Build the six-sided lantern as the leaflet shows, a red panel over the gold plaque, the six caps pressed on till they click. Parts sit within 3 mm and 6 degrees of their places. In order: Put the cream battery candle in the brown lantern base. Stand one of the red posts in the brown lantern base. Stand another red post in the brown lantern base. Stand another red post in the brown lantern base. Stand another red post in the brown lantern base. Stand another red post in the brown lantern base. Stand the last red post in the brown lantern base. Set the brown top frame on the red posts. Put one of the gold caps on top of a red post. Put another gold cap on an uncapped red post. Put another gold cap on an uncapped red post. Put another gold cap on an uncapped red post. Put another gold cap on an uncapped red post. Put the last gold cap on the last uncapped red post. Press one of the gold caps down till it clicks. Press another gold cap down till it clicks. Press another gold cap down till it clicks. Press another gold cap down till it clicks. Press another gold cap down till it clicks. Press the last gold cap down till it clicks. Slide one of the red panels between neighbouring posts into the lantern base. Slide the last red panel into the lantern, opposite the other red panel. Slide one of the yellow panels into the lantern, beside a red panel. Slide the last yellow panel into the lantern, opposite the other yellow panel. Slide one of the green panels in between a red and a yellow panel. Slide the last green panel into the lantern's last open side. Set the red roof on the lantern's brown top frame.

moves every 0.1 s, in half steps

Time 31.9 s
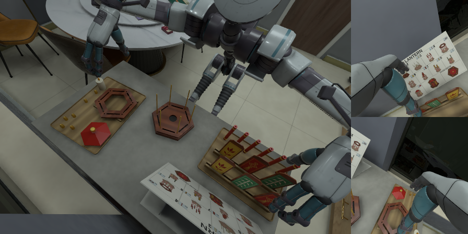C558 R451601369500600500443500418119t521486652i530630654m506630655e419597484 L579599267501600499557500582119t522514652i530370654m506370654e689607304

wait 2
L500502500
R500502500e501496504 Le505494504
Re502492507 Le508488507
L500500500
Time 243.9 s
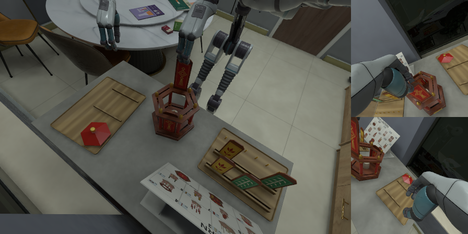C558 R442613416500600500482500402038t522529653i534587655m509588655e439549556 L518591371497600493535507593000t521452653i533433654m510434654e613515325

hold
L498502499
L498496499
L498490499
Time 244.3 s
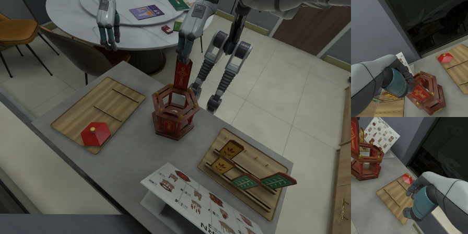C558 R442613416500600500482500402038t522529653i534587655m509588655e439550556 L518591371497600493535507593000t522452653i533433654m511435654e612515325

L500486500e503488503
Le503488503
hold
hold
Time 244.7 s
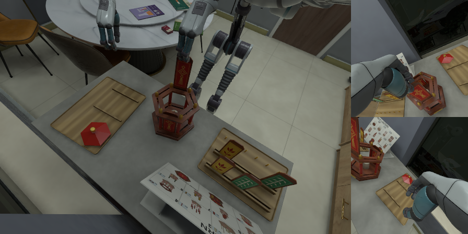C558 R442613416500600500482500402038t522529653i534587655m509588655e439549556 L518589371497600493535507593000t522452653i533433654m511435654e613513325

hold
Lm496516491
hold
hold
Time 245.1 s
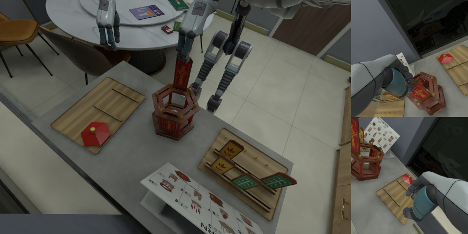C558 R442613415500600500482500402038t522529653i534587655m509588655e439549556 L518589371497600493535507593000t522453653i533433654m512435654e613513325

hold
hold
hold
L500500500501502498500
L501500503
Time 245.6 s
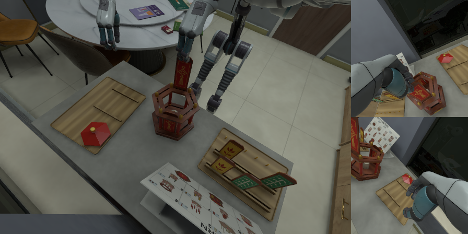C558 R442613415500600500482500402038t522529653i534587655m509588655e439549556 L518589371498600494536507593000t522453653i533433654m512435654e613513325

L503502503500502500500
L504502506500502500500i499508497
L504504506500502500500
L502502505500502500500
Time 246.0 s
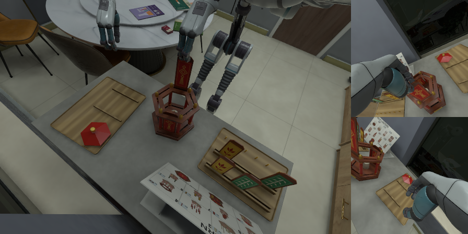C558 R442613416500600500482500402038t522529653i534587655m509588655e439549556 L519590372498600494537507593000t522453653i534433654m512435654e613513325

hold
L500502500
L500510500m495517490
L500516500
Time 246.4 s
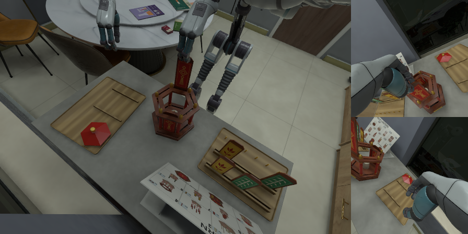C558 R442613416500600500482500402038t522529653i534587655m509588655e439549556 L519591373498600494537507593000t522453653i534433654m511435654e613514325

L500514500
hold
hold
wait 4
L500502500
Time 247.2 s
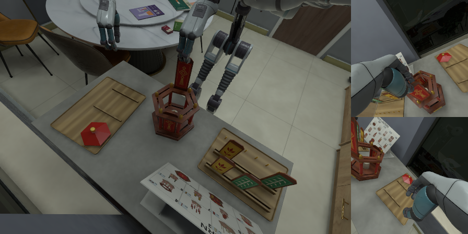C558 R442613416500600500482500402038t522529653i534587655m509588655e439549556 L519591373497600493537507593000t522453653i534433654m511435654e613515325

L500496500
L498492499
L498486499
hold
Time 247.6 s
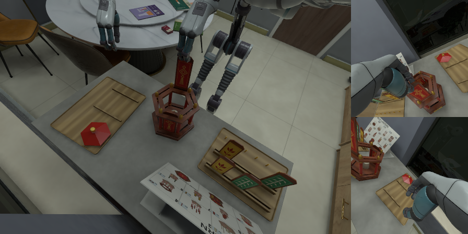C558 R442613415500600500482500402038t522529653i534587655m509588655e439549556 L518589372498600494537507593000t522453653i534433654m511435654e613514325

hold
hold
hold
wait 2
Lt501476490i498507497
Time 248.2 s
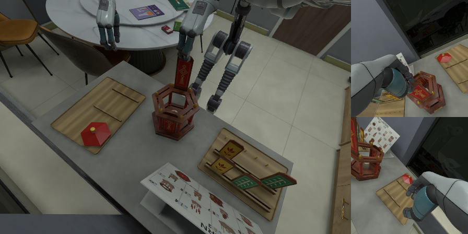C558 R442613415500600500482500402038t522529653i534587655m509588655e439549556 L519589372498600494537507593000t522453653i534432654m511435654e613514325

hold
hold
hold
L498502499
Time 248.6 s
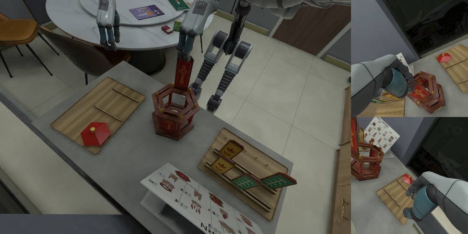C558 R442613415500600500482500402038t522529653i534587655m509588655e439549556 L519589373498600494537507593000t522452653i534432654m511435654e613514325

L497502501
L497504501
hold
L500504500
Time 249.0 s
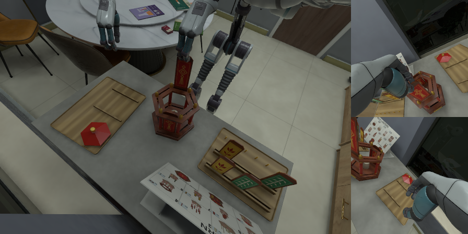C558 R442613416500600500482500402038t522529653i534587655m509588655e439549556 L518590373498600494537507593000t522452653i534432654m511435654e613514325

L500510500e498502499
L500516500e496500501
L500514500e499504497
Le498504499
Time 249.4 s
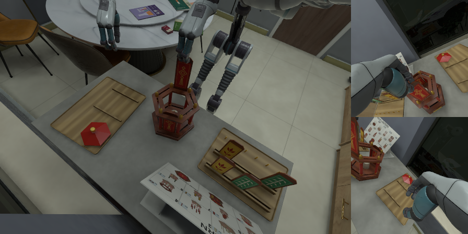C558 R442613416500600500482500402038t522529653i534587655m509588655e439549556 L518591373498600493537507593000t522453653i534432654m511435653e612514325

hold
hold
hold
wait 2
L498502499
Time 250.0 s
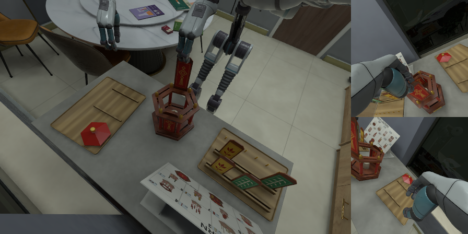C558 R442613416500600500482500402038t522529653i534587655m509588655e439549556 L518591373497600493537507593000t522453653i534432654m511435653e612514325

L498496499
L498492499
L500488500
L502490501
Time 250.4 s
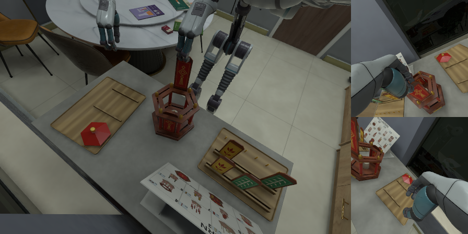C558 R442613415500600500482500402038t522529653i534587655m509588655e439549556 L518590373498600494537507593000t522453653i534432654m511435653e612514325

hold
hold
hold
L498500499
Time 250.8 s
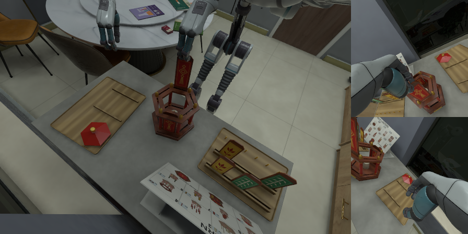C558 R442613415500600500482500402038t522529653i534587655m509588655e439549556 L518589373498600494537507593000t522453653i534432654m511435653e613513325

hold
hold
hold
L501500498502502501500
L499498496502504501500
